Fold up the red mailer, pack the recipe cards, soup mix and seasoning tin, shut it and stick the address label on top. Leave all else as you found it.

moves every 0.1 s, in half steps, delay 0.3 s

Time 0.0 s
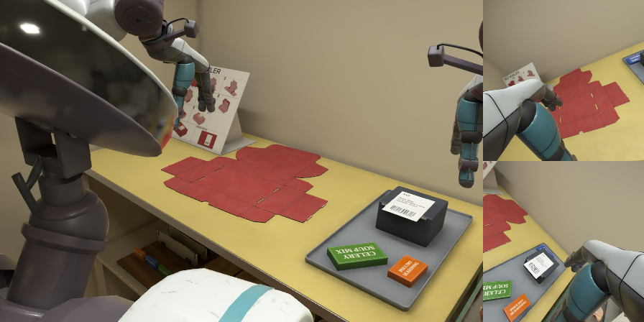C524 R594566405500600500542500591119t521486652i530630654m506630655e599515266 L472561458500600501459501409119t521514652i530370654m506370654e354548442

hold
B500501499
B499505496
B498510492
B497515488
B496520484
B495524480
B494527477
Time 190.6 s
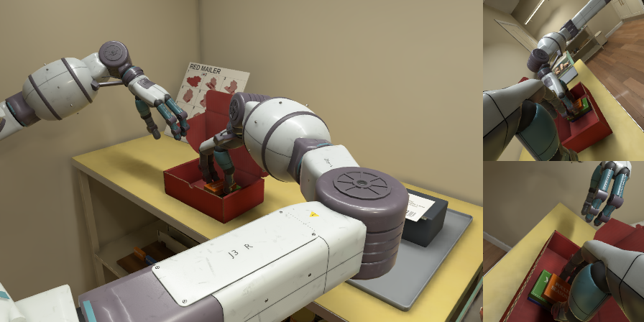C524 R485619489505600505433500575041t521524653i530585654m506586654e537570362 L445594515526596506423516562077t521491653i530393655m506393654e325588482

L491510508509500511500
hold
hold
hold
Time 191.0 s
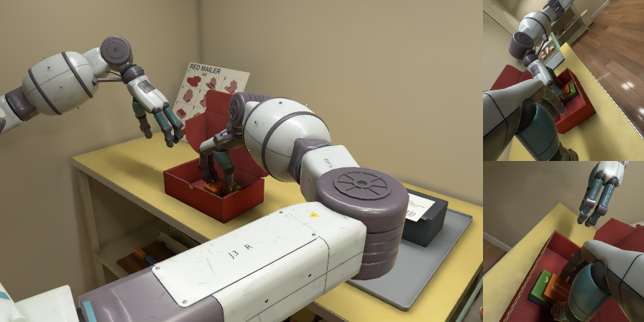C524 R485619489505600505433500575041t521524653i530585654m506586654e537570362 L440597518512598517421498561077t521491653i530393655m506393654e326585482

hold
hold
L503506503
hold
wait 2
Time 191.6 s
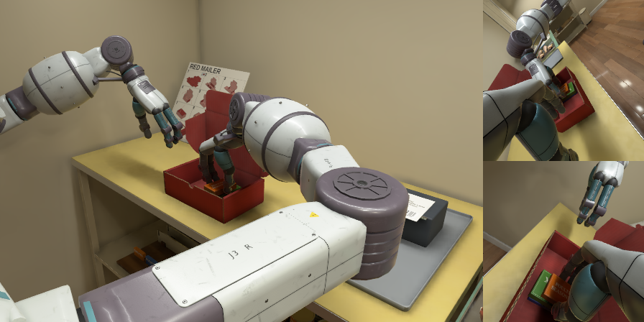C524 R485619489505600505433500575041t521524653i530585654m506586654e537570362 L440597518511598518421498561077t521491653i530393655m506393654e326585482

Rt501519496i499487497m500494498 Lt500497500i500503500m500503500
Rt500502500i500499500m500499500 Lt500495500i500505500m500505500
Rt500499500i500501500m500501500 Lt500495500
R502510501 Lt500495500i500505500m500505500
R499480497t500501500i500502500m500502500 L501502503i500502500m500501500
R496446494t500500499e499466497 Lt501487499i500509499m500504499
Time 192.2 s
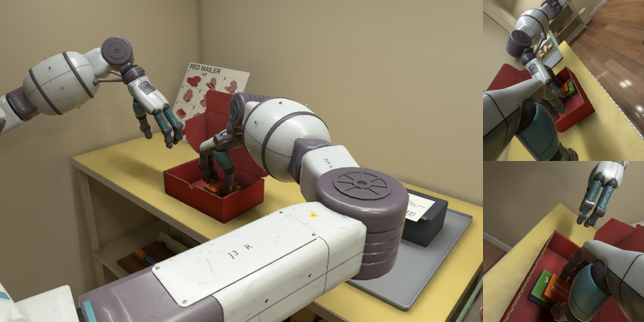C524 R485619489505600505433500575043t521522653i530586654m506586654e537570362 L440597518511598518421498561071t521488653i530397655m506397654e326585482

R496410488502498501500t500497500i500505500m500505500e504456489 Lt500499500i500501500m500501500
R505400478505496504500t500494500i500511500m500510500e508458482 L501500496t500493500i500505500m500504500
R530418461510488508500t500492500i500512500m500512500 L521510480t499505500i500497500m500500501
R557436447517480512500t500492500i500512500m500512500 L542522461i500498500
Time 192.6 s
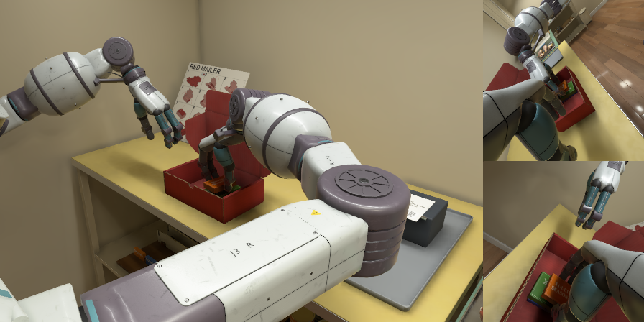C524 R485612488505600505433500574047t521520653i530588655m506588654e537565361 L441597519511598517421498561057t522479653i530403654m506400654e326585482

R575460439520476517500t500492500i500510500m500510500 L557538447
R579462440521474520500t500496500e540554425 L560542446
R573464444520472517500e529548438 L543558459
R568466455516470514500e516542465 L522572478
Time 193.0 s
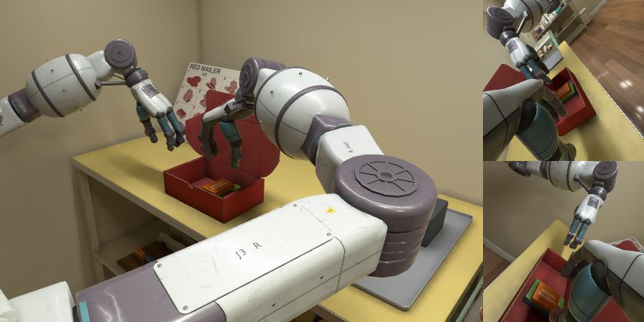C524 R492595479498599515426488566069t521512653i530602655m506602654e545568348 L446601513511598518421498561060t521482653i530402654m506401655e329587483

R558476477512466508500e499528502 L506576494e485520493
R551484500509464505500 L500574500
R546486515506464502500 L497558503
R542490520503464499500 L499546502
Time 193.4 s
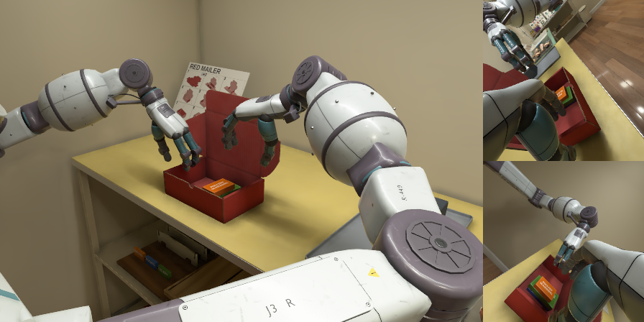C524 R508586468481594528415470543077t521509653i530607655m506606654e549577340 L455616505511598518421498561062t521483653i530401654m506401655e330592482

R537494527503464497500 L500534500
R529500535503470497500 L501530498
R505510542501482498500 L498524499
R484518547e465484554 L499524502i501498501
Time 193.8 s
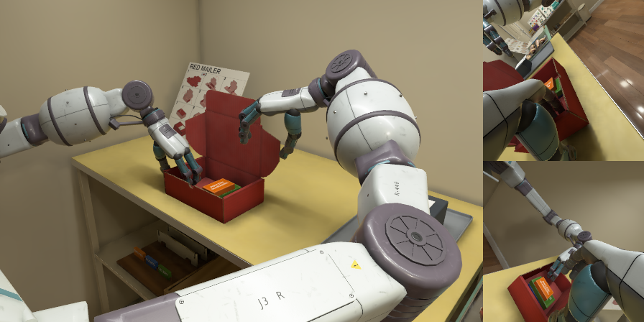C524 R516584471474593526407468520077t521509653i530607655m506606654e542576355 L454625506511598517421498562062t521483653i530401654m506401655e328595481

R472520547
R470512541499502497500 Li502497501
R479506525502512501500 Li503497501
R492502510503524503500 Li503496501
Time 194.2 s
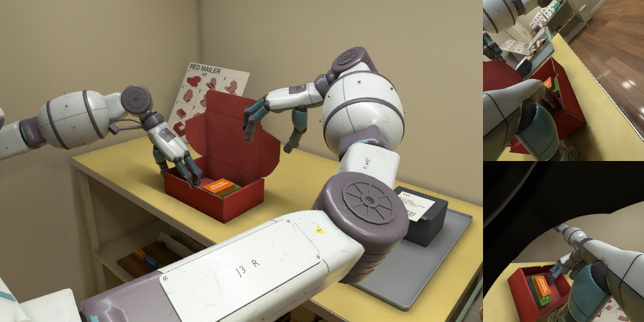C524 R516585480471593524406468509077t521509653i530607655m506606654e533573367 L455626505513598516421501561061t521483653i528403654m506401655e327596481

R500500500506532506500
R498500499507536511500e545530428
R496500494508536515500 Li503496502
R492498491506534519500 Li503495502
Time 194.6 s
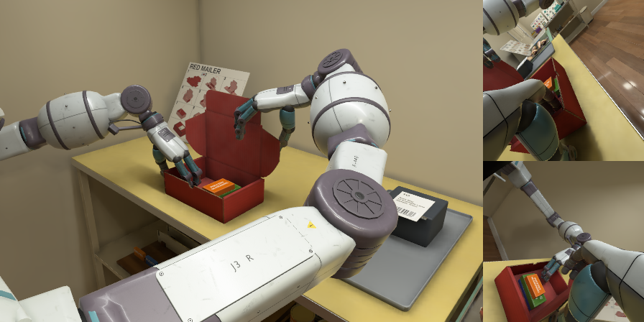C524 R512586484474592528408467520077t521509653i530607655m506606654e537576362 L455626506514598516421501561061t521483653i529402654m506401655e327596481

R490498491506532521500
R488498492508532521500t502501500e530532434 Li503494501
R485498495509532524500t503502501e526532433
R482498496511532525500t504503501
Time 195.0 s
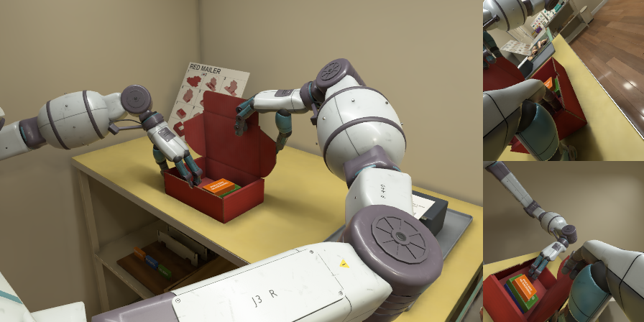C524 R510585483473587540421456543078t519508653i530607655m506607654e545583348 L455626506514598516421501561061t521483653i530403655m506401655e327596481

R479500499515528524500t505503501 L500524500i503493500
R474500502522522524500t505504501m499501501
R473500510524512523500t503503500i499498500m499499500
R474502515525502521500t501507500i499496500m500498500 Li502493501
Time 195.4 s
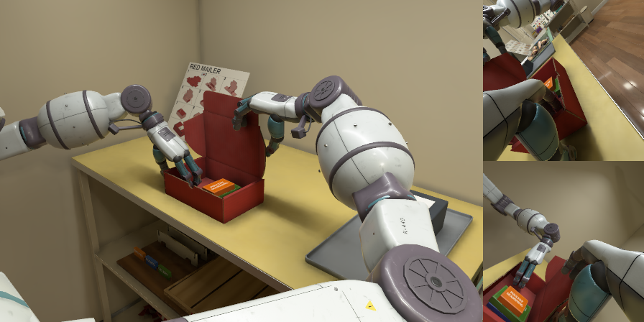C524 R507584482470581551438443554079t519507653i530607655m506606654e550589335 L455626506514598516421501561061t521483653i530403655m506401655e327596481

R476502522518498516500e483560513
R481504525511500510500t500503500i500501500m500501500e485534518 Li502492501
R487500519t501501500
hold
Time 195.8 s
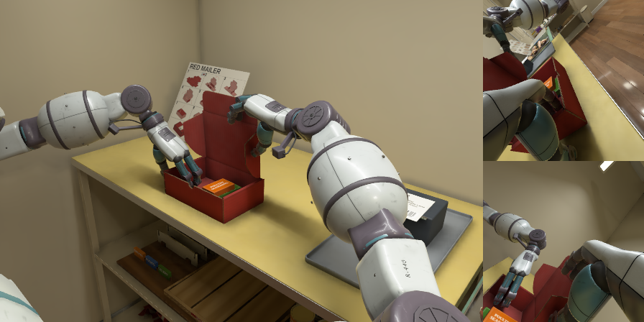C524 R501583484463567565451427548076t521508653i529604655m506605654e548602334 L455626506514598516421501561061t521483653i530402654m506401655e327596481

hold
Rt501502500 Li503492501
hold
Ri500499500m500499500
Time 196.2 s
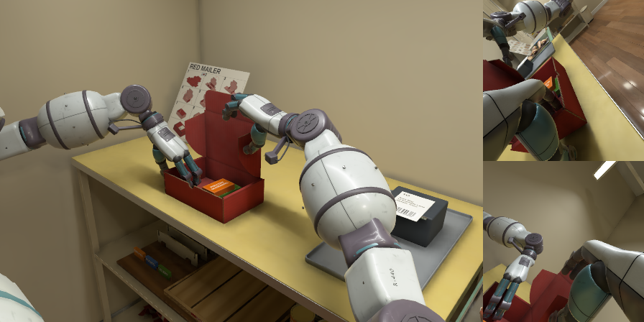C524 R499582487461564567453424545078t521508653i529606655m506606654e547604335 L454626506514598516421501561062t521483653i530401655m506401655e327596481

R489498484t500501500i500495500m500495500
R474488458i500492500m500492500
R470478458498508506500i500490500m500490500
R472470476494518511500i500489500m500489500e530424453
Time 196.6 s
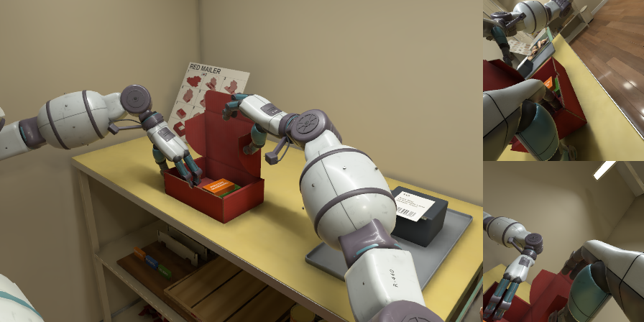C524 R498582486461563567453424545076t521508653i529605655m506605654e547604334 L454626506514598516421501561062t521483653i530401655m506401655e327596481

R481472494494522511500t500508500i500498500m500499500e527408465
R490478505495520509500t501521499i500492499m500497499e518414478 Li502491500
R494484513493518508500t500502500i500498500m500498500e510410489
R496484511493518508500t500499500i500497500m500495500e508398490
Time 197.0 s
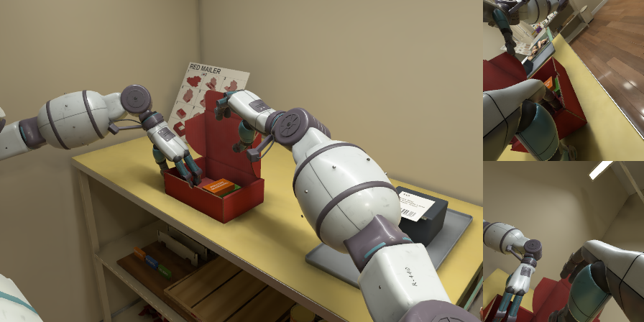C524 R492576479466563569463423552063t521510653i529593655m506594654e553590325 L454626506514598516421501561062t521483653i530401655m506401655e327596481

R497486508496514505500t500497500e503428492 Le502500501
R498492506496512505500t500505500e500474500
R497490509498510506500t500506500e497518509
R499492510498512506500t500506500e497550516 Li503492501
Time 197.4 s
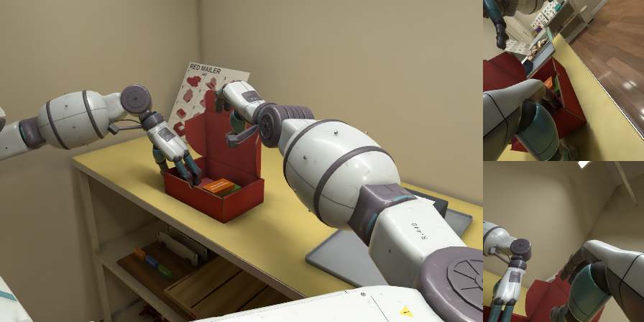C524 R491572481471564571474423559054t521516653i529590654m506591654e554573323 L454626506514598516421501561062t521483653i529401654m506401655e327596481

R501488509497512503500t500502500i500499500e494554517
R501490509496512505500t501513498i500491498m500496499e491552520
R497478514495518509500t500501500i501500500m500501500e488558530
R492476516492528512500t500500501m500501500e480564548
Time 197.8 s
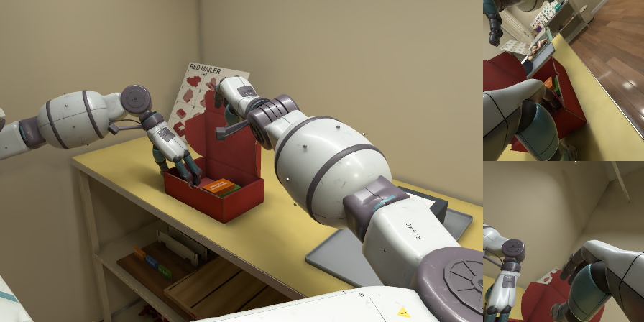C524 R490570482474565572482424562047t522523653i529590654m506590654e554580325 L454626506514598516421501561062t521483653i530401654m506401655e327596481

R491468520491534514500t499496501i500505501e474552559
R492462523493536515500e473528563 Li503491501
R497470528493536515500e472512566
R505478535491536514500e471500568
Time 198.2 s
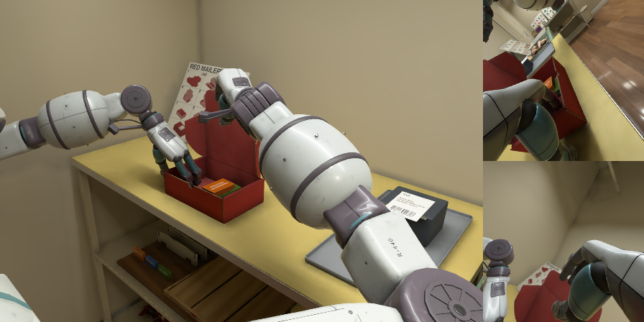C524 R489564485482567572500427568044t522525653i530590654m506590654e550590334 L454626506514598516421501561062t521483653i530401654m506401655e327596481

R519490551492536512500e468494570 Li502492501
R532502563492534512500e467492567
R538520563493522508500
R539534553497510503500
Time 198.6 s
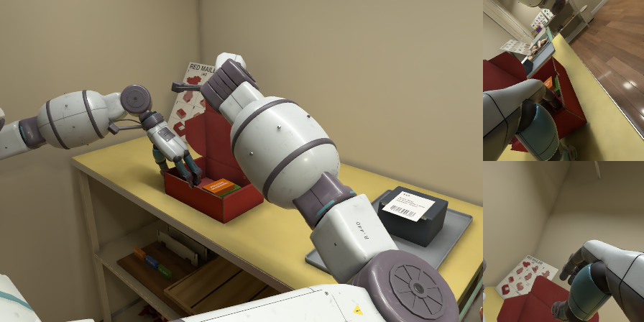C524 R492558494494570571529433568044t521525653i530590654m506590654e544591348 L454626506514598516421501561062t521483653i530401654m506401655e327596481

R539536542500504500500
R536534537
R532534536e494510506
R530536535e496508505
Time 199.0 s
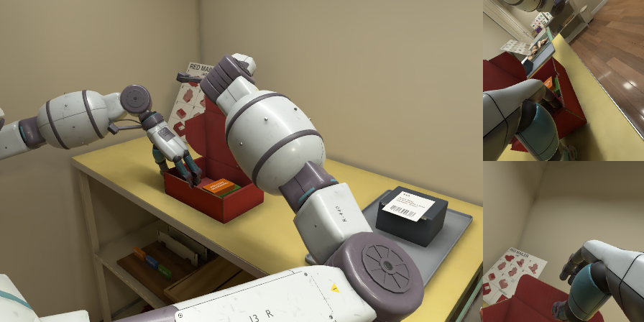C524 R499564504497572570536436568044t521525653i530590654m506590654e539593355 L454626506514598516421501561062t521483653i530401655m506401655e327596481

R531534533
R530536531
R525530525503502497500 Li503491501
R519524519509502492500
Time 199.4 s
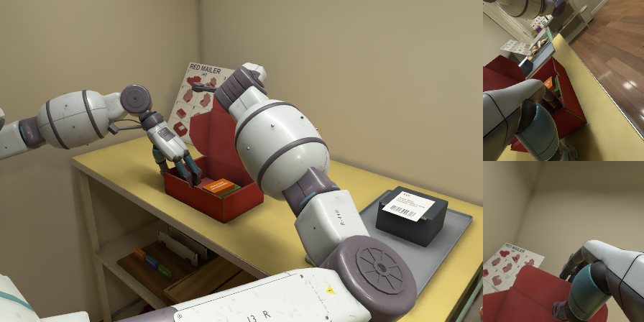C524 R505570510497572570536436568044t521525653i530590654m506590654e538595357 L454626506514598516421501561062t521483653i530401655m506401655e327596481

R511520512515500486500t499501500
R508520509522500478500
R508524509525500477500e487564489
R508528509524500478500e484566491
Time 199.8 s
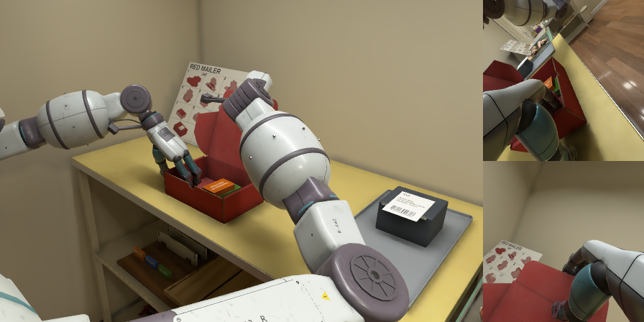C524 R508574514501568574533430564045t522525653i530591655m506590654e537600357 L454626506514598516421501561062t521483653i530401655m506401655e327596481

R509538511520500484500i501497500e482566492
R508548513515500488500t497499501i501496500
R509552511t497496501
R504552508t497494500i500491499
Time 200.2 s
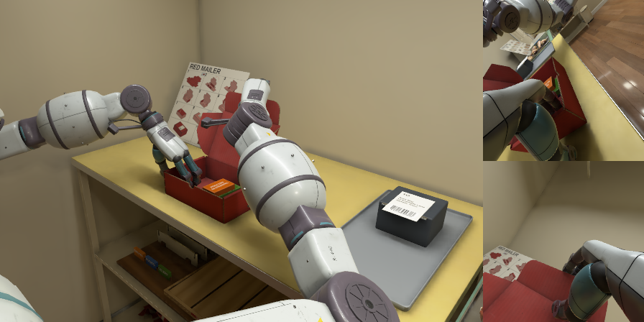C524 R510577515511555583521417552043t523529653i530595655m506591654e535612355 L454626506514598516421501561062t521483653i530401655m506401655e327596481

R497548501506500496500t498495500i500489499
R493546496509500490500t500498500i500488499
R493532496507500492500t501501500i500488499
R498518499503500497500t501502500i500496499 Li503492500
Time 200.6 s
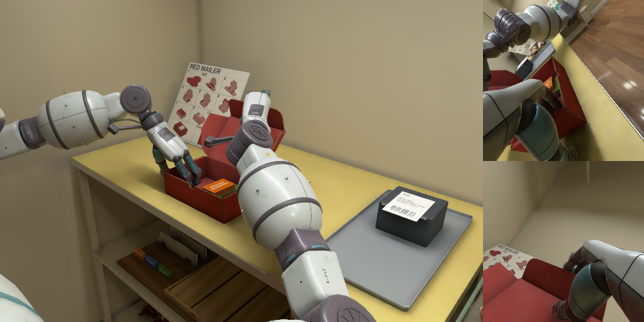C524 R511585516513550585518414548048t520524653i530595655m506591654e531621354 L454626506514598516421501561062t521483653i530401655m506401655e327596481

Rt501505499m500499500
Rm500498500
Rt501503500m500499500
Ri500496500
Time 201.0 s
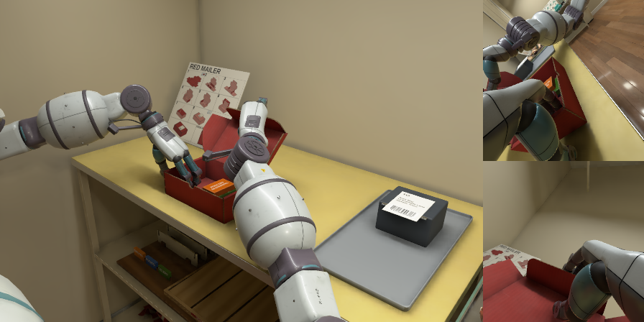C524 R510588515514547587515412545043t521528653i530593655m506590654e529627353 L454626506514598516421501561062t521483653i530400655m506401655e327596481

Rt500499500i500497500
R498490499503498497500t500497500i500498500m500502500 L500500500
R491466495506498494500t500491501i500501500m500506501e506488500 L497466503
R485448487508498490500t499488501i500504500m500509501e511480497 L494426506503500503500i501497500
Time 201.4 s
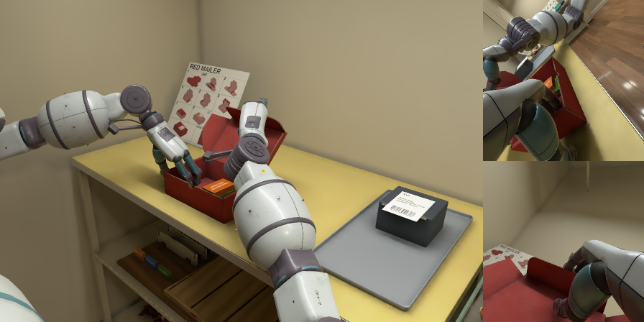C524 R510589515514547587515412545040t522531653i530594655m506589654e529627353 L454626506514598516421501561062t521483653i530400654m506401655e327596481

R480438477508498490500t499489500i500505499m500508500e515476494 L489400507501498503500i498505500
R483434475495494496500t499491500i500504500e530446493 L489402522496492501500i497507500
R492434480478488503500t499494500e551396492 L487416544488484498500i498506500
R510446476468486508500t500498500e568360474 L486436563482476496500
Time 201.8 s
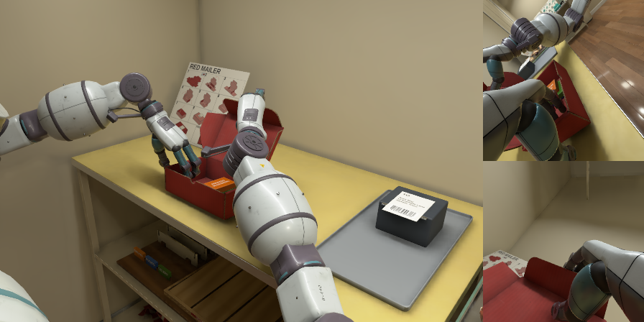C524 R507579513516541590509409540057t522520653i530597655m506597655e531624352 L453613507512598517421499561065t521483653i532394655m506401655e329592482

R529468463465486511500t500501500e572348448 L485450571478472495500
R547482452465486511500e564350435 L486454573479472493500i500501500
R557488447463486511500e550358430 L487454571479472493500
R559492448462486513500 L485456571478472495500
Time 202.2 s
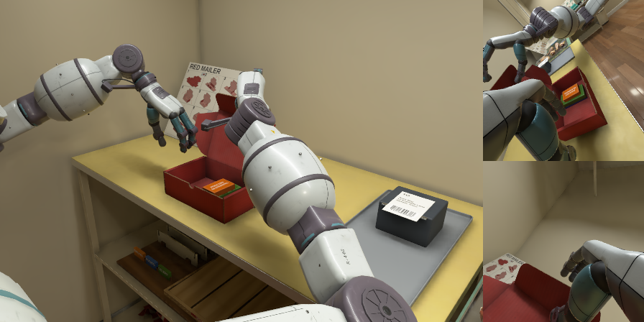C524 R509568505505561579509421560063t521516653i530600655m506599654e543599347 L449596520513599505411510544062t521483653i530400655m506401655e331587483

R559492450464486513500e521408448 L485458571478472495500
R553502461465486511500e509444473 L503466566481472494500
R544516475465486511500 L530478561481470494500
R533534496465486511500 L563494550481472494500
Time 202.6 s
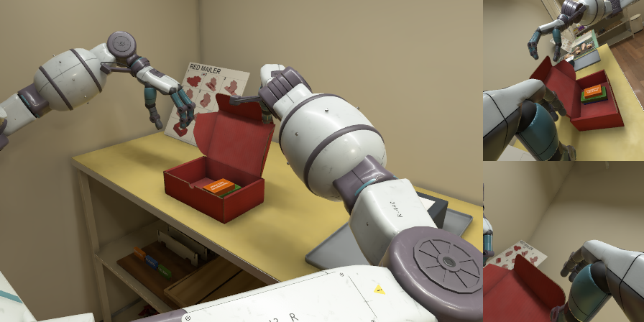C524 R520567495494577563509437577062t521516653i530600655m506599654e551574334 L447587533518598493405519525062t521483653i530401655m506401655e335584485

R522552516465486511500 L588506540483476494500e566500509
R509562524467488510500 L596516528484478497500e569500508
R503558524472492508500 L590514515489480496500e561502507
R492548516484494505500 L576512494493486496500e539508502
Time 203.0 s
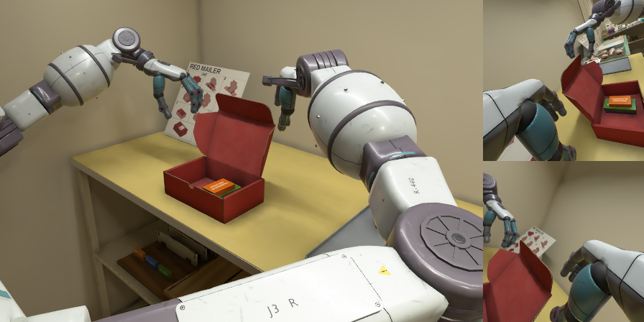C524 R527574492482590541504459591062t521516653i530600655m506599654e549570338 L458584544525595482403526503062t521483653i530401655m506401655e347584487

R481546506493498502500 L557508468499494497500e516508501
R483532501 L545510454
R492514499 L540510450
R489498496503504499500 L523504455501496496500
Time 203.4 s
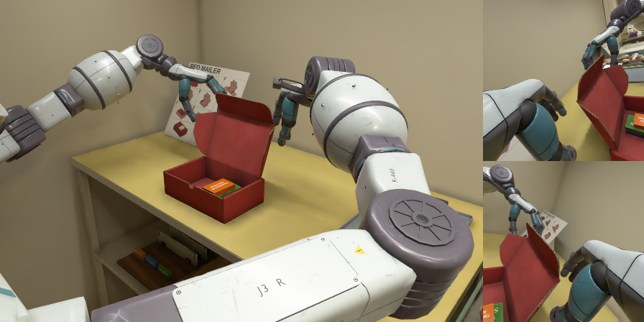C524 R525586496476593527501473596062t521516653i530600655m506599654e546572346 L475587543528593478404527491062t521483653i530401655m506401655e356584488

R477494488506508496500 L502496461504492493500
R464490482510510495500 L485490461506490489500
R459490478513508494500 L478490459508490488500
R459494478514506490500e513490466 L479494461511492487500
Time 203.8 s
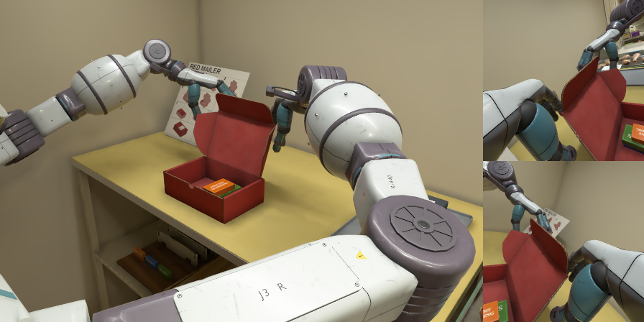C524 R522588495478593529504471596062t521516653i530600655m506599654e547572343 L480588534531593481405529489062t521483653i530401655m506401655e352587487

R461498479516506489500 L482498460512496483500e427506486
R461502477519504487500 L479502461513498481500t501500501e428512482
R461506477519498487500t501501500 L477504461513500479500e433518480
R463508477520494490500t502501500 L478510463511506480500e439520480
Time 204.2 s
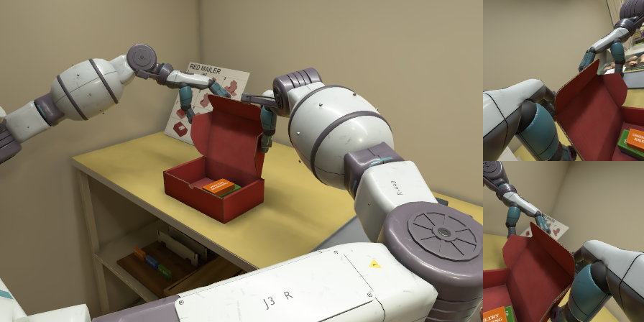C524 R514586490487590541506460591063t520516653i530600655m506599654e550570336 L476586526541591491409540487062t520483653i530401655m506401655e337589485

R466512476521488494500 L478514465507512479500t502499500e449520481
R474514477518484497500 L480516472502516482500
R481512481515484501500t502501500i500499500 L484512480499516485500
R487510487508488503500 L489510488497512491500
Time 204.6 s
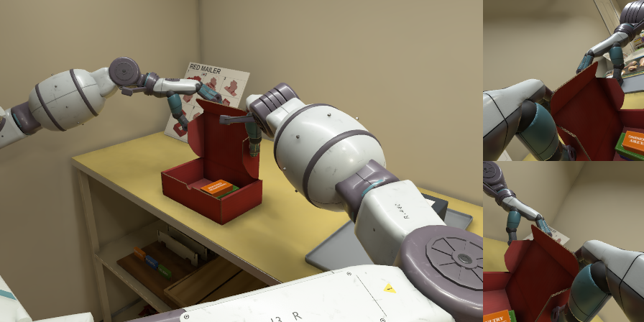C524 R506587485492584554499446584062t521517653i530600655m506599654e553577329 L472587517554584497416553494063t520484654i530401655m506401655e323593480

Rt502501500 L495506496t503500500
hold
Rt502501500 L500500500500502500500
Lt502499500
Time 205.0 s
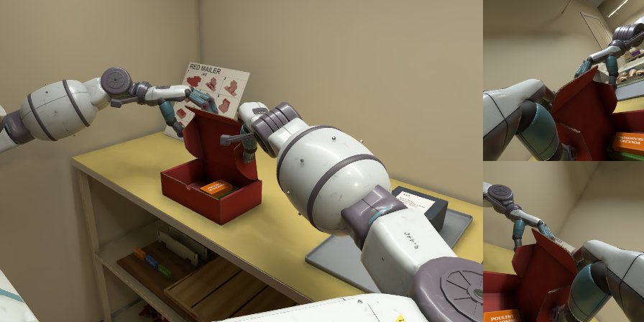C524 R503588483487580558492441580062t521517653i530599655m506599654e554580325 L469589514559580492420559501062t521483653i530401655m506401655e320597478

Rt502501500
Lt501499500
R494506494502494501500 L496506492498504499500
R482514484502488501500 L487512483499514497500
R476518477502484501500 L480518477499520497500
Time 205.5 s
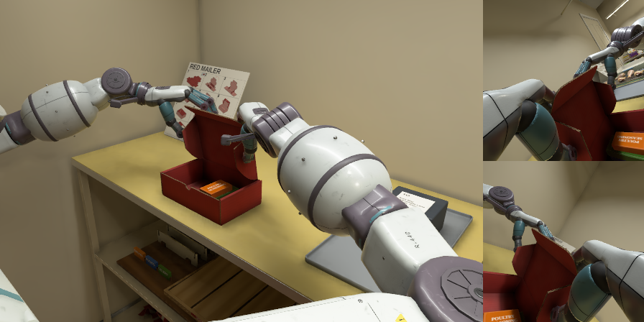C524 R503588483487580558492441580062t521517653i530599655m506599654e554580325 L470589514559580492420559502063t522484653i530401655m506401655e320597478

R474520477502480501500 L478522476498522499500t501499500
R477524480497478501500 L482524477499524502500
R482528484492476497500e500502500 L485528480502526507500e517508506
R483528488487476494500 L487530481506524515500t501498500e522498509
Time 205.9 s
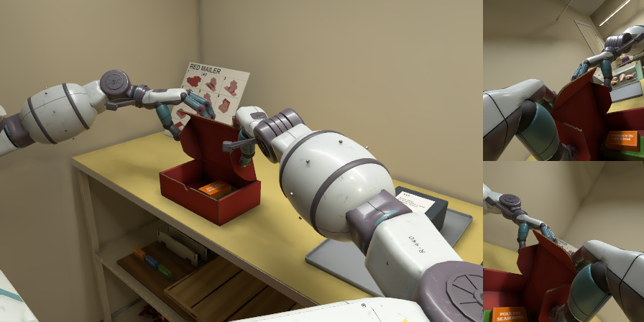C524 R499591479482580558485440578062t522517653i530599655m506599654e555579321 L466591510559579485421560510063t522484653i530401655m506401655e319600477

R478532489480480491500 L490530480508520521500e523488512
R480526489478488491500t500501500 L492526480510512522500
R482522490478494489500 L492522485510504520500
R489516494484498491500 L494514492508500515500
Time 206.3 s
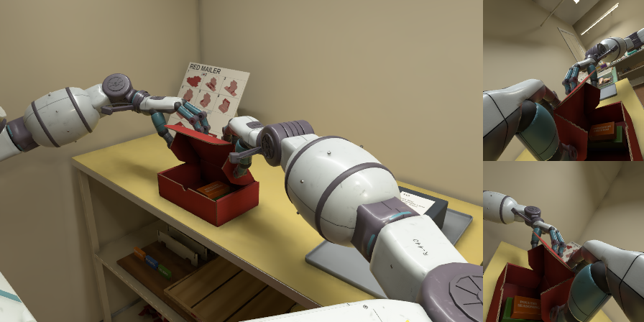C524 R494598475475585546468448579062t522517653i530600655m506599654e554579323 L463598505547585478419552527062t522483653i530401655m506401655e323600479

Rt499501500i500498499 L497506497
hold
Lt500499500
Ri500497500 Li500501499
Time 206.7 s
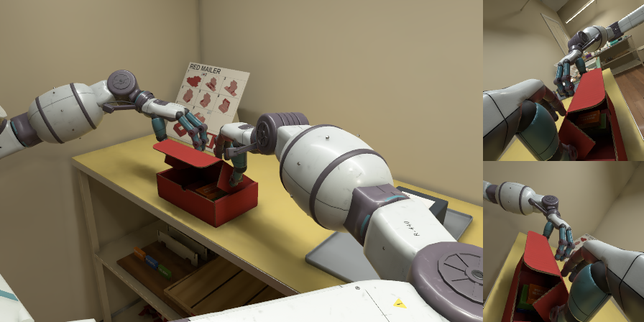C524 R492601473479591537464458583063t522516653i530600655m506599654e554575326 L461602503538591482414542531062t522483653i530401655m506401655e324598479

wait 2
L501498498
hold
Ri500497500 Lt500499500i500500501
hold
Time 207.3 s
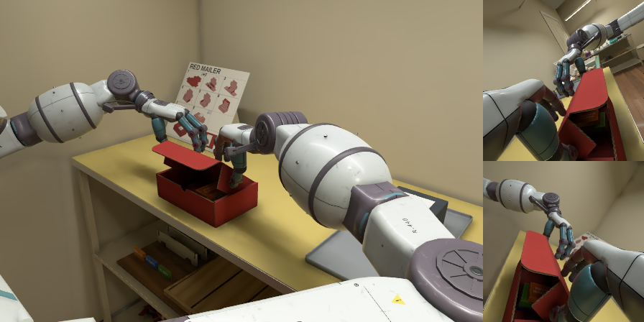C524 R492601473479591536464458583063t522516653i530600654m506599654e554575326 L461602503538591482414542531062t522483653i530401654m506401655e324598479

Ri500496501 L501500498
R503498497
R514480490 Lt500498500
R522460484498502499500 L500500500
R520444485492512499500i500500499e502448488
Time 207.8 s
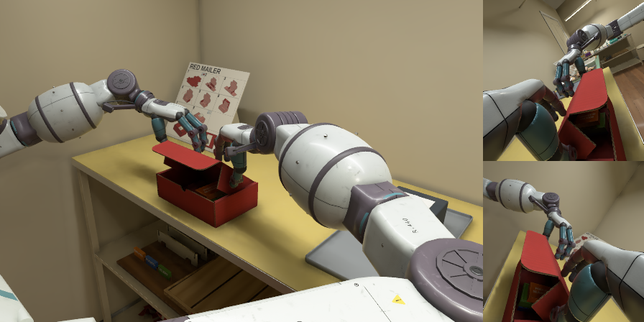C524 R492601473479591536464458583062t521516653i530599655m506599654e554575326 L461602503538591482414542531062t521484653i530401655m506401655e323598479

R512438489486520497500i500502499e497424497 Li500500499
R507434492484526497500t500499500i500503500e491412501
R504438493482530496500
R498446493480530496500
